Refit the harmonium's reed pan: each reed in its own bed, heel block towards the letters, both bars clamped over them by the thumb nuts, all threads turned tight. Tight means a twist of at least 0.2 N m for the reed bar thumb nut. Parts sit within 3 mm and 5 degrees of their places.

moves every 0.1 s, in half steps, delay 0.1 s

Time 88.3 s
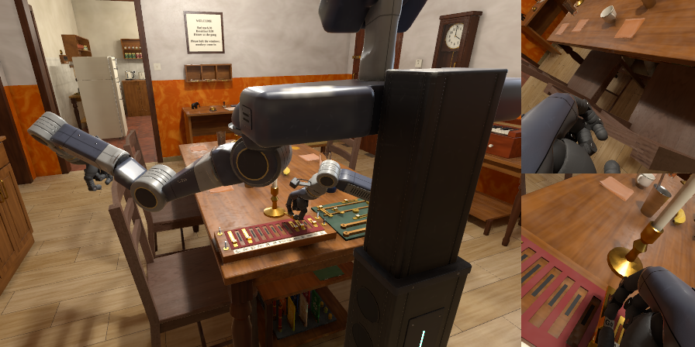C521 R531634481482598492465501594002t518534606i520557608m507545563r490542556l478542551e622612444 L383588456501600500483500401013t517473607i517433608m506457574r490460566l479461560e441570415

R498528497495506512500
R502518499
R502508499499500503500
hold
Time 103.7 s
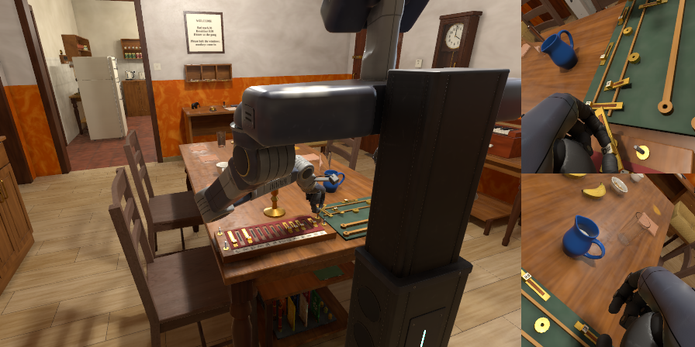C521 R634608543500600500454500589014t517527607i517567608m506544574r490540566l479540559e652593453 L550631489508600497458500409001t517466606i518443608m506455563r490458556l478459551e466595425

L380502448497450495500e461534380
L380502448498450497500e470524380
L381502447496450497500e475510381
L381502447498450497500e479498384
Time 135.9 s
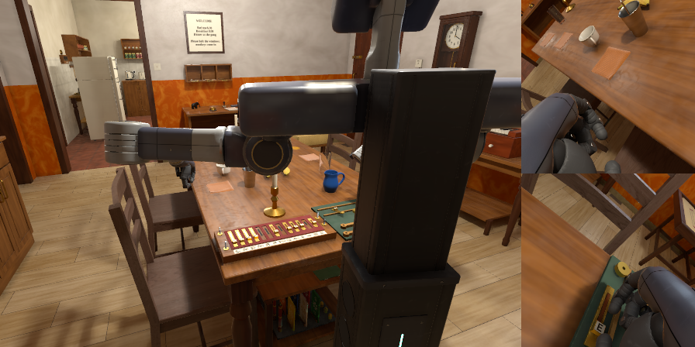C521 R637645556500600500594500533012t517527606i518566607m506543574r490540566l479539559e628587470 L437608504500600500491500400014t518474607i517433608m507456574r490460566l479461559e433538402

R502520499t500503499i500498499m500500499
R501512497t500502501i500498501m500500501l500500501
Rt500503501i501496501
Rt500503501i500496501
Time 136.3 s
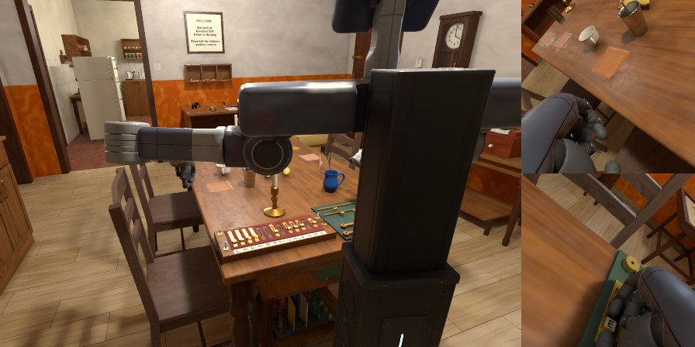C521 R636649557500600500594500533008t518530607i518563608m506543574r490540566l479539560e627587470 L437608504500600500491500400014t518474607i517433608m507456574r490460566l479461559e434538402

Rt500503500i500495500
Rt500503500i500495500
Ri501495500
Rt500498499i501495500
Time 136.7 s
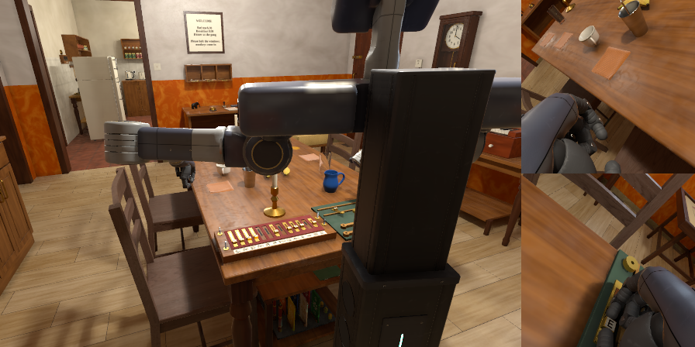C521 R636649557500600500594500533002t518533607i518558608m506543575r490540566l479539560e627587470 L437608504500600500491500400014t518474607i517433608m507456574r490460566l479461559e434538402

Rt500500499i500499499m500500499
Rt501505497i501496497m500500497r500500498l500500498
Rt501510496i501494496r500500497l501500497
Rt501509495m500500497
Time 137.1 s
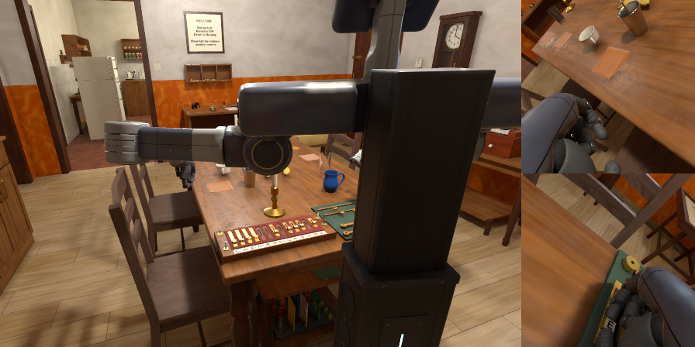C521 R636649557500600500594500533002t518533606i519557607m507543572r490540564l479539558e627587470 L437608504500600500491500400014t518474607i517433608m507456574r490460566l479461559e433538402

R502496499t500510495i501492496m500500497r500500497l501501497
R502488499m500500497r500500497
R503472496t501509496i502491496m500500497l500500498
R503456496i502491495m500500497r500500497l500500498
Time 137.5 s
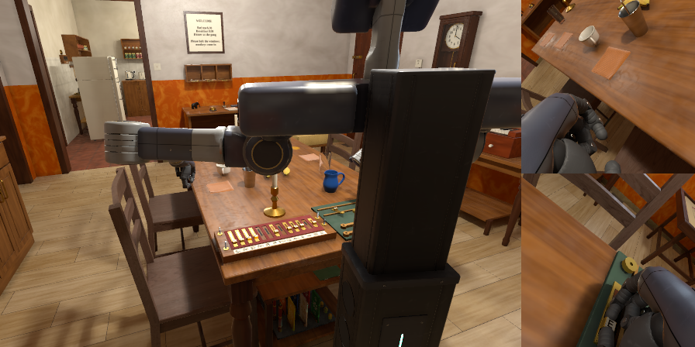C521 R636647557500600500594500533001t517534606i518557608m507543569r490540561l479540555e627587470 L437608504500600500491500400014t518474607i517433608m507456574r490460566l479461559e433538402

R497442495500498500500
R488434491500496500500m500500497r500501497l500501498
R465446474500488500500e517512486
R439464456503478501500m500500497l500501498
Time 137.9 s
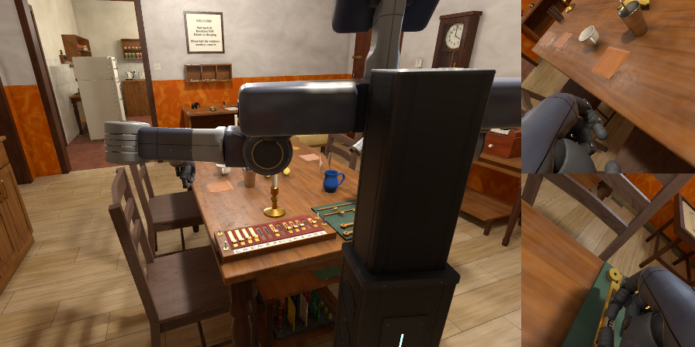C521 R632633554500600501593500537001t518534606i519557608m507543565r491541558l479541553e632588468 L437608504500600500491500400014t518474607i517433608m507456574r490460566l479461559e434538402

R416482439503470501500m500501498r499501498
R399494430501466502500
R393500427502464503500
R393502427502462503500e491536459
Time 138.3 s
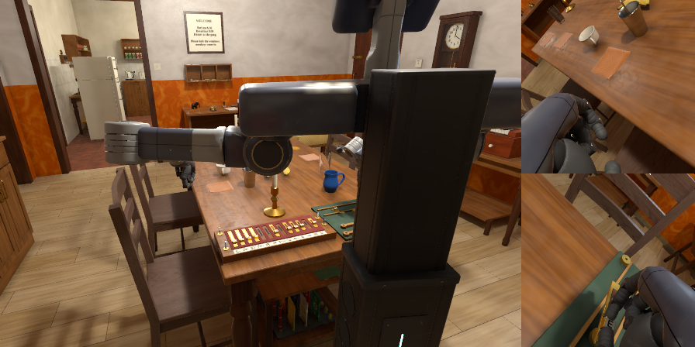C521 R611631540498600503581500559002t518534606i519557608m507544563r490542556l478541551e631599457 L437608504500600500491500400014t518474607i517433608m507456574r490460566l479461559e434538402

R393502427502462503500e490528466
R391502428502462503500e485526469
R391502428502462503500e481522474
R393500427500464504500e479518479
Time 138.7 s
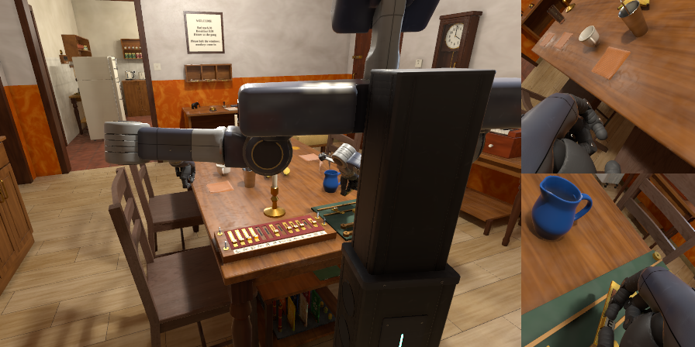C521 R590631526495600504563500578002t518534606i519557608m507544563r490542556l478541551e630604451 L437608504500600500491500400014t518474607i517433608m507456574r490460566l479461559e433538402

R395500426500464504500e479514487
R396500428502464503500e479510491
R394498429502462503500e476504498
R394500429500462504500e472502504
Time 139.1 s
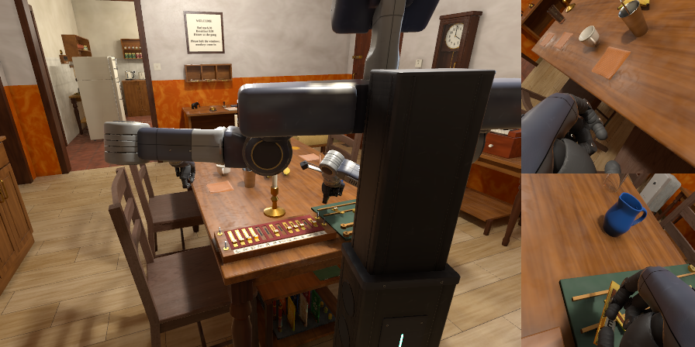C521 R565631510492600504539500592002t518534606i519557608m507544563r490542556l478541551e625607447 L437608504500600500491500400014t518474607i517433608m507456574r490460566l479461559e434538402

R396500428498464505500e469498510
R394498429499464507500e465496515
R395498430501464506500e460492518
R396500428500462504500e454488521
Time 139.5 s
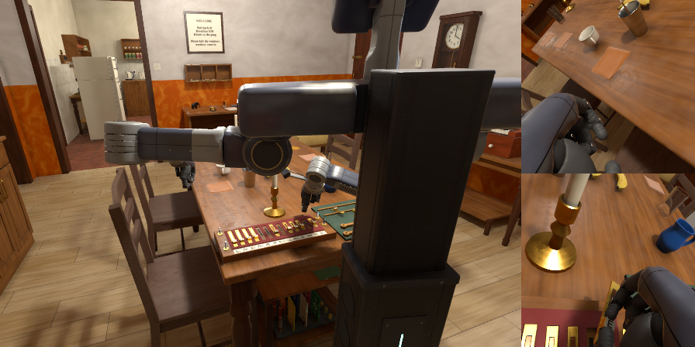C521 R538631492488599501508500600002t518534606i519557608m507544563r490542556l478541551e615606450 L437608504500600500491500400014t518474607i517433608m507456574r490460566l479461559e434538402

R394498429500462504500e450484521
R396498432498464505500e445482521
R404504434498466508500e449484515
R417510441499470510500
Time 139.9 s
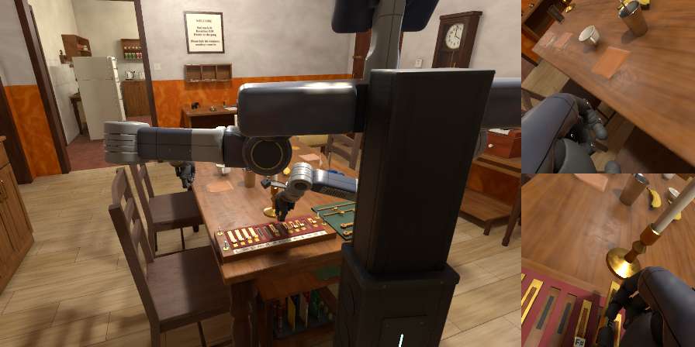C521 R514632476485599496479501598002t518534606i519557608m507544563r490542556l478541551e604603455 L437608504500600500491500400014t518474607i517433608m507456574r490460566l479461559e433538402

R444522460498480513500
R469532478494490515500
R491530491494496515500
R502522499497498511500
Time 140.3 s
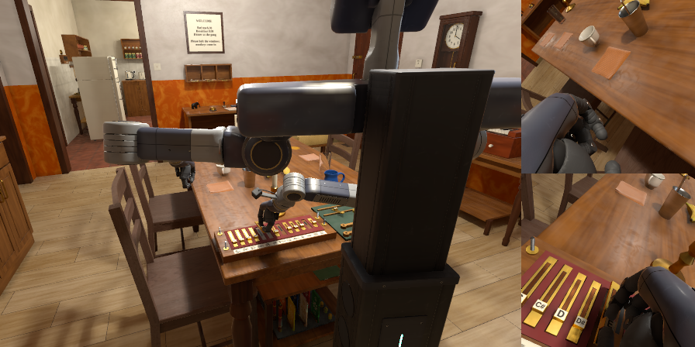C521 R505638470477597491469501595002t518534606i519557608m507544563r490542556l478541551e603605452 L437608504500600500491500400014t518474607i517433608m507456574r490460566l479461559e433538402

R503510501
R503502501499500503500
hold
hold
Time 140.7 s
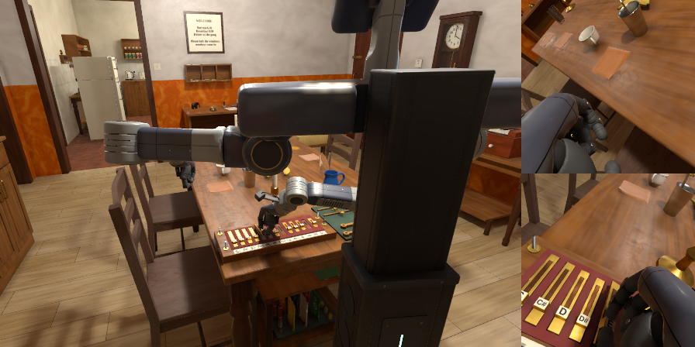C521 R505639470474596490469502595002t518534606i519557608m507544563r490542556l478541551e605606451 L437608504500600500491500400014t518474607i517433608m507456574r490460566l479461559e433538402

R503500496501504497500
R501500497503508496500
R502500499503506496500
R502502499t502508497i502490494m500501499r500501499l500501499
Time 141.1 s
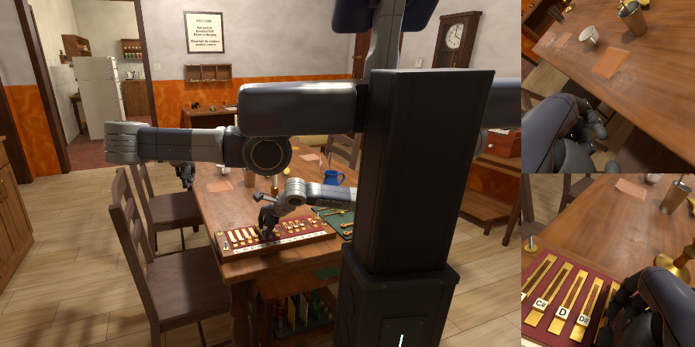C521 R505639470476597492472501596002t518534606i519557608m507544563r490542556l478541551e603605451 L437608504500600500491500400014t518474607i517433608m507456574r490460566l479461559e433538402

R502504499
R503506498
R503508498
R502508499
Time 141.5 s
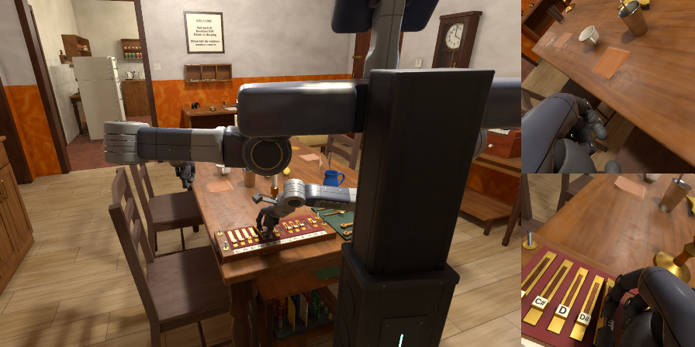C521 R505641470476597492472501596002t519534607i522556608m507545562r490543555l478542550e603606450 L437608504500600500491500400014t518474607i517433608m507456574r490460566l479461559e433538402

R500506500503500501500
R501502502506500503500
R503502501508500502500
R504502500508500502500
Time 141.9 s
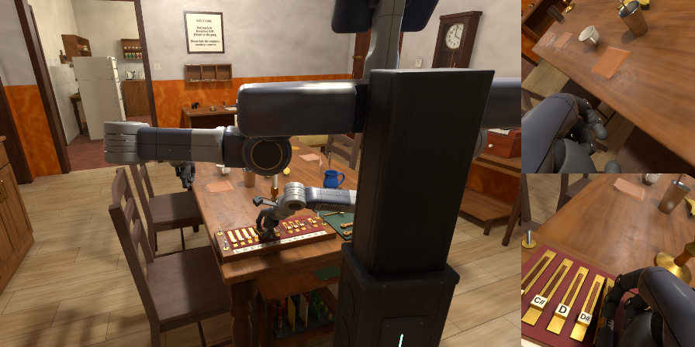C521 R505642471475597495472497596002t519534607i523556608m507545562r490543555l478542550e604606449 L437608504500600500491500400014t518474607i517433608m507456574r490460566l479461559e433538402

R505502497508500498500
R503500498507500492500
R501500497506500483500e469480522
R499500498509500475500
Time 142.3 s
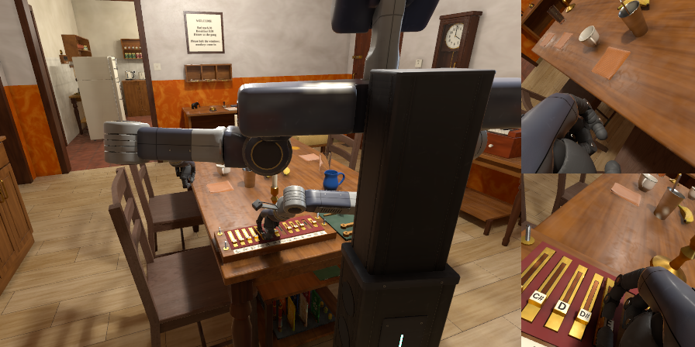C521 R506643471482598501472494596002t519534607i523556608m507545562r490543555l478542550e601605451 L437608504500600500491500400014t518474607i517433608m507456574r490460566l479461559e433538402

R498502497511500471500
R498504497510500474500
R498504497505500484500
Rt503509497i498490493
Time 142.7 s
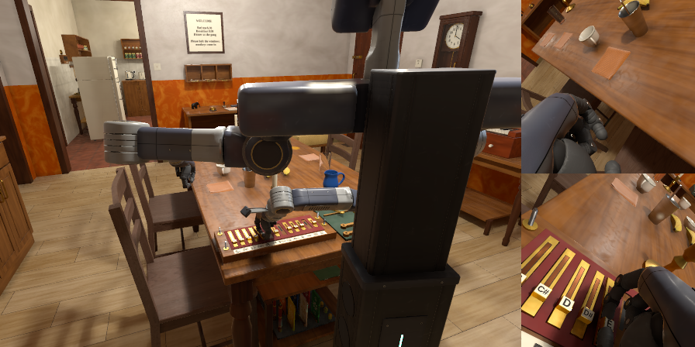C521 R506643471499600507471493595002t518534606i523556608m507545562r490543555l478542550e592600454 L437608504500600500491500400014t518474607i517433608m507456574r490460566l479461559e434538402

hold
hold
R502498499t503509496i502492495
R501490497499500503500
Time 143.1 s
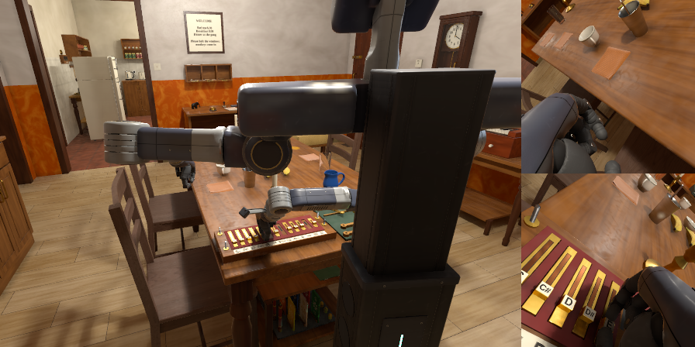C521 R506643471500600507471493595002t519533607i519556608m507545562r490543555l478542550e592600454 L437608504500600500491500400014t518474607i517433608m507456574r490460566l479461559e434538402

R502486499496500509500
R503484498491500517500
R503488498487502521500
R503490498484502525500
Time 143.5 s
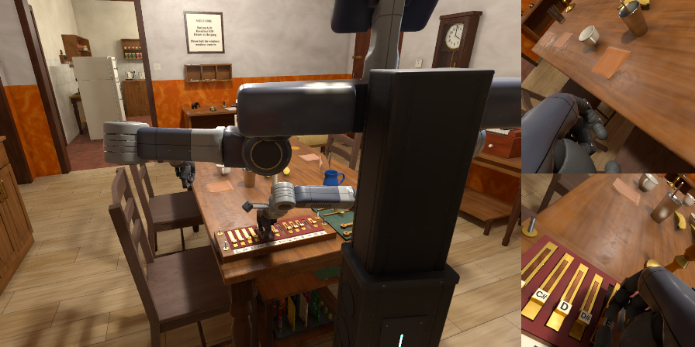C521 R505640470489599500472497596002t521534607i519556608m507545562r490543555l478542550e597602453 L437608504500600500491500400014t518474607i517433608m507456574r490460566l479461559e434538402

R504490500487502521500
R503492498489500517500
R503496498494500510500
hold
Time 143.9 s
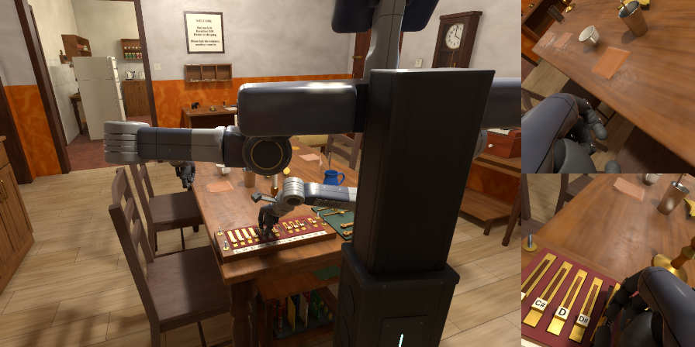C521 R505639470476597492473501596002t521534607i519556608m507545562r490543555l478542550e603605450 L437608504500600500491500400014t518474607i517433608m507456574r490460566l479461559e433538402

hold
Rt499509496i501491494
hold
R501500497
hold
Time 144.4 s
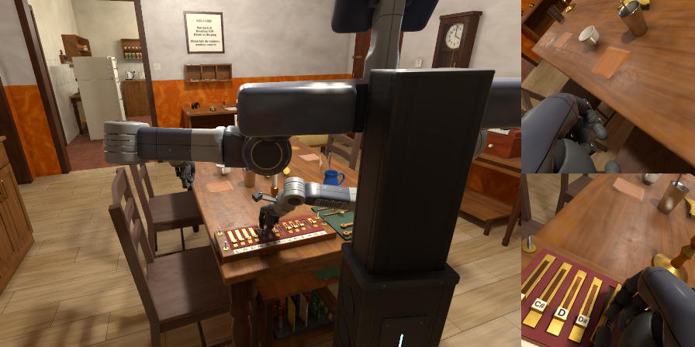C521 R505639470476597492473501596002t520534607i519556607m507545562r490543555l478542550e602605450 L437608504500600500491500400014t518474607i517433608m507456574r490460566l479461559e433538402

hold
hold
R504502500497484506500e523502503
R505504502495470512500
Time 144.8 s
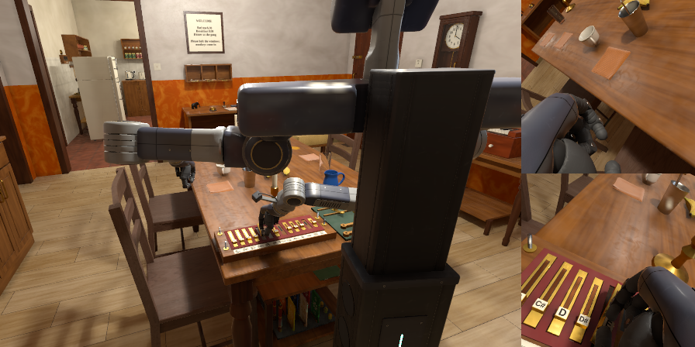C521 R505639470475596490468501595002t520534607i519556607m507545562r490543555l478542550e604606451 L437608504500600500491500400014t518474607i517433608m507456574r490460566l479461559e434538402

R505502502496480509500
hold
R501504497
R501508497
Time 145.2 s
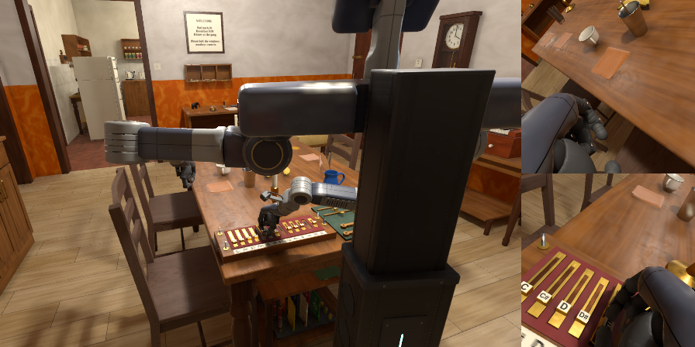C521 R505640470473595486459502591002t520534607i519556607m507545562r490543555l478542550e608607450 L437608504500600500491500400014t518474607i517433608m507456574r490460566l479461559e434538402

R502508499
R502506499501500502500
R503504501504500503500
R503502501505500502500
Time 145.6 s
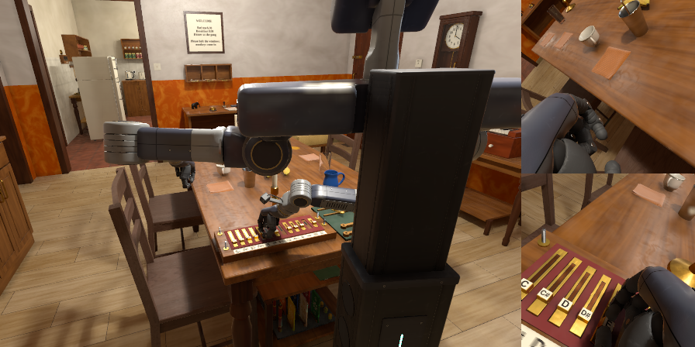C521 R505642471472595487459501591002t520534607i519556607m507545562r490543555l478542550e609607449 L437608504500600500491500400014t518474607i517433608m507456574r490460566l479461559e433538402

R503502501508500502500
R504504500508500502500
R503502498508500498500
R503498498507500492500
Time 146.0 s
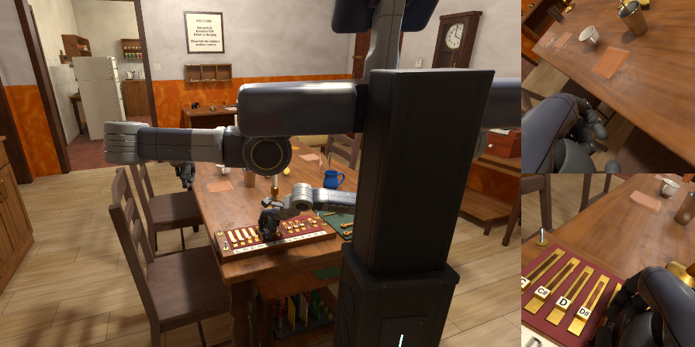C521 R506643471472596493459495591002t520534607i519556607m507545562r490543555l478542550e609608447 L437608504500600500491500400014t518474607i517433608m507456574r490460566l479461559e433538402

R502500499506500483500
R499502498509500475500t498509495
R498502497511500471500
R498504497510500474500
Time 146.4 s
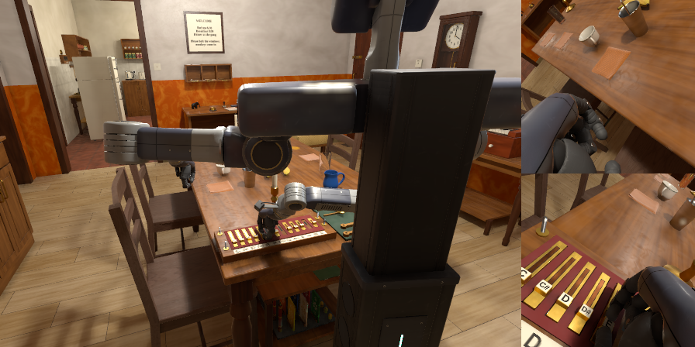C521 R506643471486599498459496591002t520533607i519556607m507545562r490543555l478542550e604605451 L437608504500600500491500400014t518474607i517433608m507456574r490460566l479461559e433538402

R499504498505500484500
R502502499
hold
hold
Rt499504498i501495497
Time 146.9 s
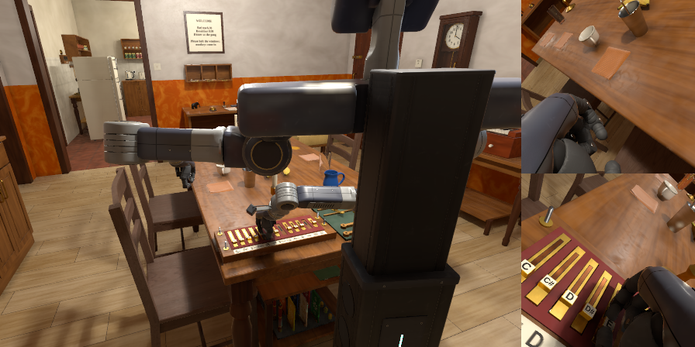C521 R506643471496600501458497591003t519533607i519557607m507545562r490543555l478542550e597602454 L437608504500600500491500400014t518474607i517433608m507456574r490460566l479461559e433538402

R503500498t500501500i500499500
Rt500498500i500501500
R502498499t500497500i500503500
Rt500495500i500504500
R502494499t499492501i499509500m500499503r500499502l500499501
R501482497t499496500m500499506r500499503l501497503e495490512
R503468498502500499500t498499500r500498507l500498504
